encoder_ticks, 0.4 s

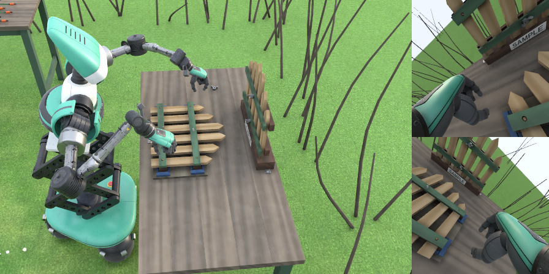R joints 154 95 -109 125 86 -87 31, 433 -358 199, 0 -1 -100, 100 0 0, 24, tips 15 19 125, 15 74 126, 6 43 74, -10 41 66, -21 39 60. L joints 98 41 -73 98 56 -87 61, 615 145 112, 0 0 -100, -99 -15 0, 18, tips 15 -23 125, 15 -70 125, 6 -43 74, -9 -40 66, -21 -39 59. Torso joints 173. Base. Camera 452 -1496 1405, 9 70 -70, 99 -10 2
3806,3126,805,3475,3030,1053,2395,24,15,19,125,15,74,126,6,43,74,-10,41,66,-21,39,60,3164,2518,1221,3167,2684,1054,2745,18,15,-23,125,15,-70,125,6,-43,74,-9,-40,66,-21,-39,59,173,0,0,2048

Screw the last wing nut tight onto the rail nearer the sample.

3804,3126,803,3474,3029,1055,2395,24,15,19,125,15,74,126,7,44,74,-10,41,66,-21,39,59,3179,2492,1201,2999,2634,1031,2806,18,15,-23,125,15,-70,125,6,-43,75,-9,-40,66,-21,-39,60,174,0,0,2048
